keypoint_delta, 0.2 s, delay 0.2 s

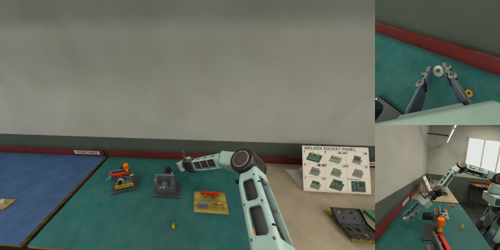R -64 701 755, -31 61 73, 83 -19 52, 30. Base. Camera 770, 0 44 90, 100 0 0

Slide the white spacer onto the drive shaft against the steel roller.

R537480415506478522479464514 B500500500
